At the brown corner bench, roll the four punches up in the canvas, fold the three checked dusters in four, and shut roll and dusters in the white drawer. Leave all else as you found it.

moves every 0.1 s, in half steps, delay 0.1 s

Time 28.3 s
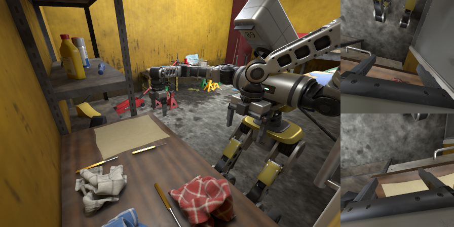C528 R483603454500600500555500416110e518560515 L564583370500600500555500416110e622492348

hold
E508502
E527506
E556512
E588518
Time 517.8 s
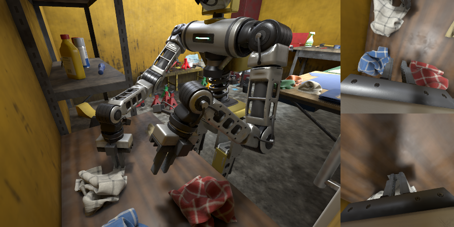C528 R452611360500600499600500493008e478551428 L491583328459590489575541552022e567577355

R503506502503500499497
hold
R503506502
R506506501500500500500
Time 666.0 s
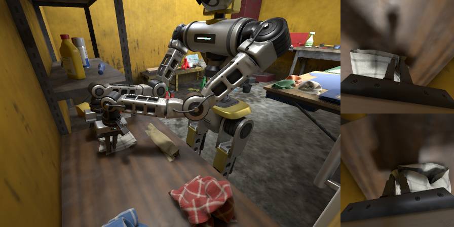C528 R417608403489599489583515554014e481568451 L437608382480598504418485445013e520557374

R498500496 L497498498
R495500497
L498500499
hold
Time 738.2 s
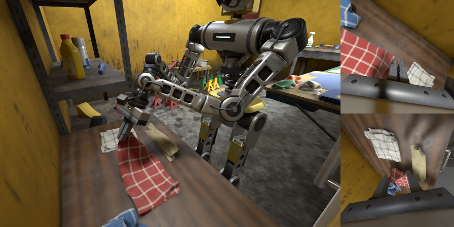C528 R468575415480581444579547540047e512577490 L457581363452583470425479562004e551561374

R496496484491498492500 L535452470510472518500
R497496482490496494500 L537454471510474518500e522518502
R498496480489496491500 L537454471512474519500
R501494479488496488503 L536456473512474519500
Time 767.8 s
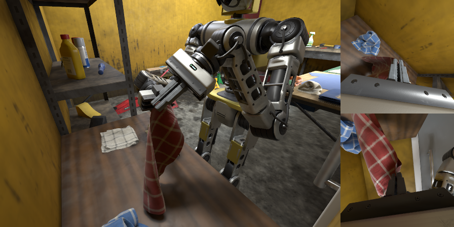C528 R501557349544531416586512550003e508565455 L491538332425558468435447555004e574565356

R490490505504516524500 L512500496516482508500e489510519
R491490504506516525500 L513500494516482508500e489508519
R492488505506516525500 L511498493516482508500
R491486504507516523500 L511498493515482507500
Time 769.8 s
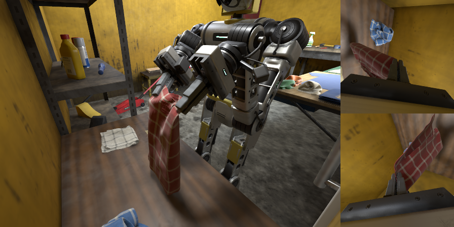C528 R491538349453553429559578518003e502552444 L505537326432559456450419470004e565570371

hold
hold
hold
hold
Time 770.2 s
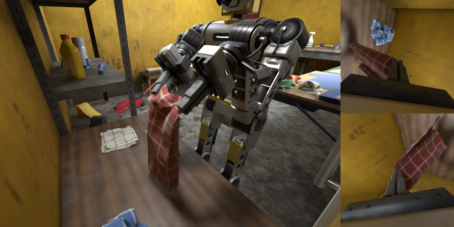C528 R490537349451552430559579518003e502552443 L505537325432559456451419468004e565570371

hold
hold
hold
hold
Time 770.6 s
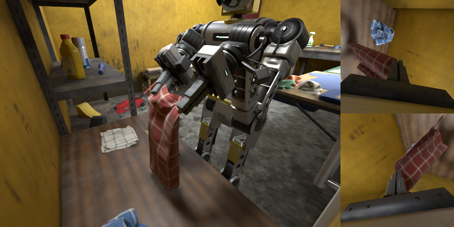C528 R490537349451552430559579518003e502552443 L505537325432559456451419468004e565570371

hold
hold
hold
hold
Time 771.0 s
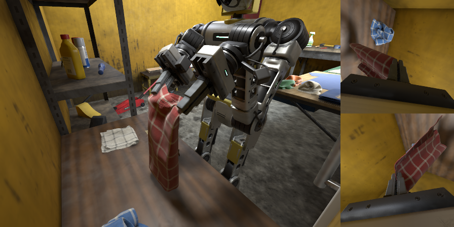C528 R490537349451552430559579518003e502552443 L505537325432559456451419468004e565570371

hold
hold
hold
hold
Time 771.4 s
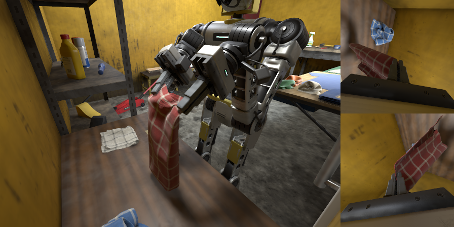C528 R490537349451552430559579518003e502552443 L505537325432559456451419468004e565570371

hold
R500502500499496495500 L500498500
R500504500497494489500 L497496501
R499506502496490484500 L495496501
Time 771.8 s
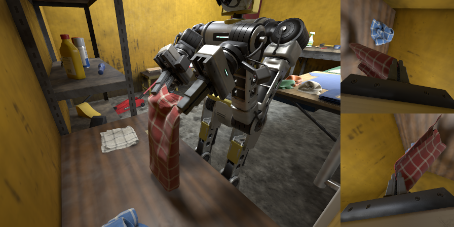C528 R490538349455553428561577519003e502552444 L505537325432559456451419468004e565570371

R499508502495488478500 L494496501
R500508500494486475500 L493494503499500502500
R500508500495486474500 L493494503
R500510500493486473500 L495494504
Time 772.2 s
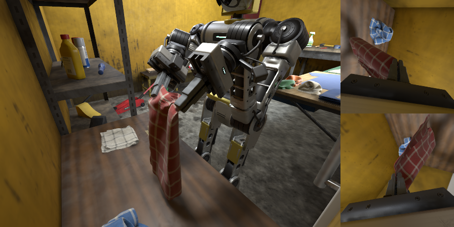C528 R490539349470557423571567522003e502554446 L504536326432558456451419468004e564569371

R501510498492486474500 L495494504
R501508498494486475500 L495496501
R501508498494486475500 L495496501499500502500
R501510498495486474500 L495494501
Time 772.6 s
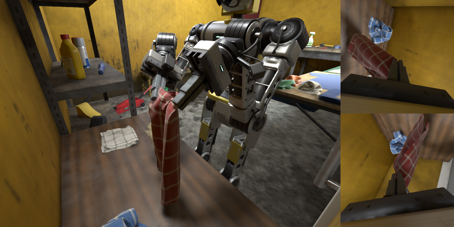C528 R490541349490557418580553527003e502556448 L503535326432558456451419468004e563569371

R502510497495488474500 L495494504
R502508497494488475500 L496496502497500501500
R502510497494486475500 L496496502
R500510496495486474500 L496494502
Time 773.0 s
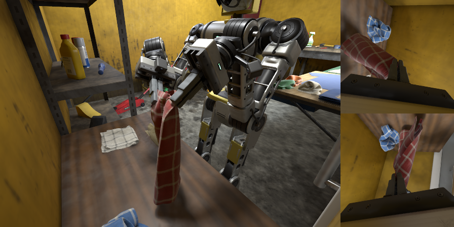C528 R491543348509553416586538534003e502557449 L502534327431557455452418470004e562568371

R501510494495486474500 L495494501497500501500
R504510493497486475500 L495494501
R504510493497486475500 L496494502
R503510495494486475500 L496494502499498502500
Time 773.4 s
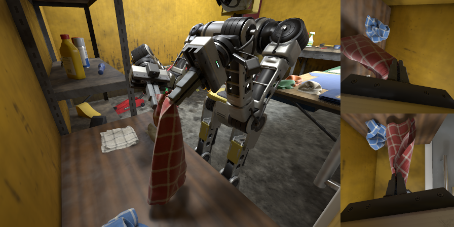C528 R491545347528547416588522542003e502557449 L501533327431556454452417471004e562568371

R501510494494486475500e491492499 L496496502
R502510492497488475500e488488497 L496496502497500501500
R501510491497488475500 L496494502497500501500
R501510494496490479500 L497496501
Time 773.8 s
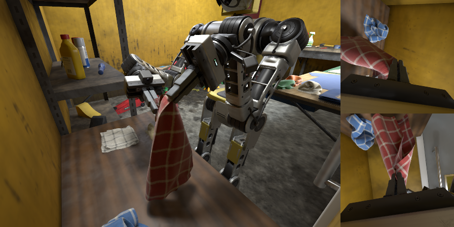C528 R492548345545537419586507550003e501555448 L500532328431555453453416472004e561568371

R502506497497492486500 L497496501
R501504498
R500502500499498497500
hold
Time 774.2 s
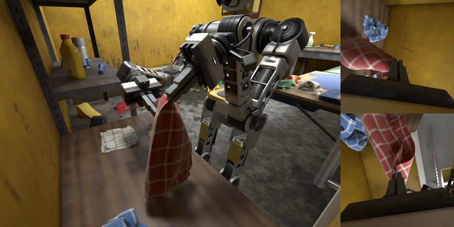C528 R492549344552531420584500555003e501553446 L499531328431554452453416472004e561567370

R500500500
hold
hold
hold
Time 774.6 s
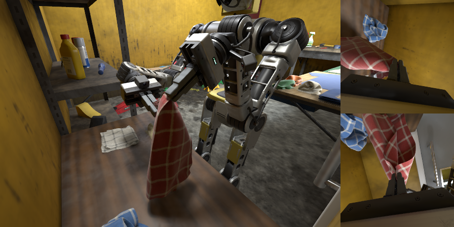C528 R492549344552531420584500555003e501553446 L500531328431555452453416472004e561567370

hold
hold
hold
hold
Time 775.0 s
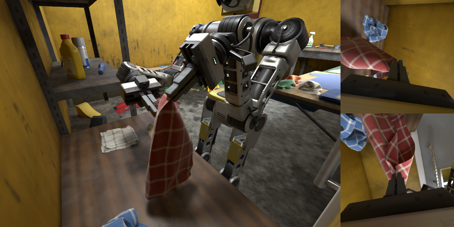C528 R492549344552531420584500555003e501553446 L500531328431555452453416472004e561567370

hold
hold
hold
hold
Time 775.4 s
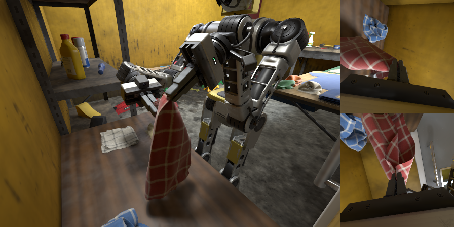C528 R492549344552531420584500555003e501553446 L500531328431555452453416472004e561567370

hold
hold
hold
R500500500500500500510
R500500500502500501507
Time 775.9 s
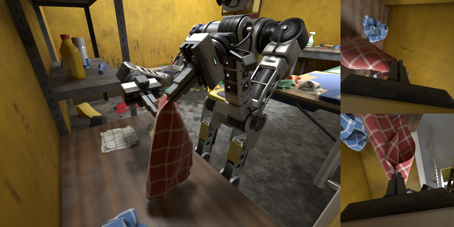C528 R492549344552531420584500555003e501553446 L500531328431555452453416472004e561567370

R500502500502500501511
R500500500
R500500500500500500509
hold
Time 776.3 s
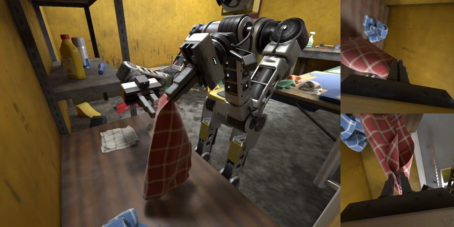C528 R492549344552532421584500555019e501553446 L500531328431554452453416472004e561567370

hold
hold
hold
hold
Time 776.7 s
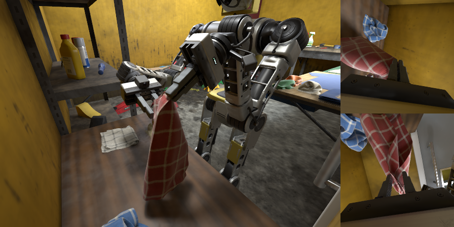C528 R492549344552532421584500555028e501553446 L500531328431554452453416472004e561567370

hold
hold
hold
hold
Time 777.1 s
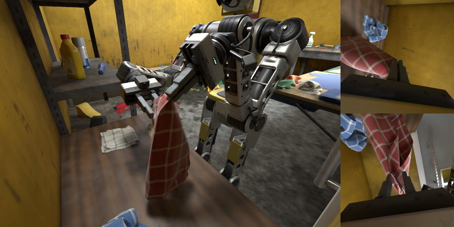C528 R492549344552532421584500555028e501553446 L500531328431555452453416472004e561567370

hold
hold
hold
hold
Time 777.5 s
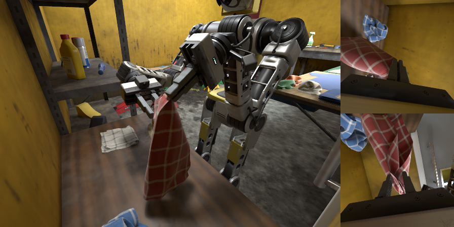C528 R492549344552532421584500555028e501553446 L500531328431555452453416472004e561567370

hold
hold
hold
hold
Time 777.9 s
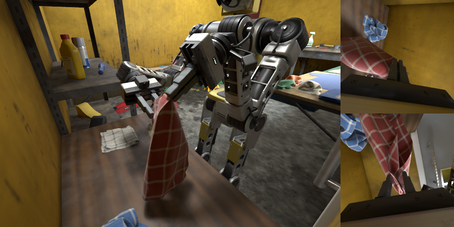C528 R492549344552532421584500555028e501553446 L500531328431555452453416472004e561567370

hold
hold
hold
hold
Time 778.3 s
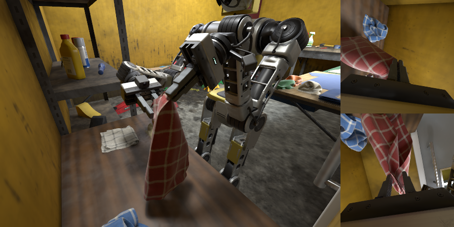C528 R492549344552532421584500555028e501553446 L500531328431555452453416472004e561567370

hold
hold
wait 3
R502500501500502500490
R503500502500502500481
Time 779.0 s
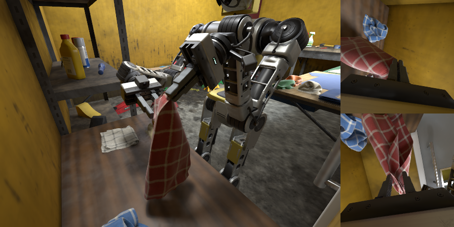C528 R492549344552532420584500555028e501553446 L500531328431555452453416472004e561567370

hold
R503500502498500499495
R505500503
hold
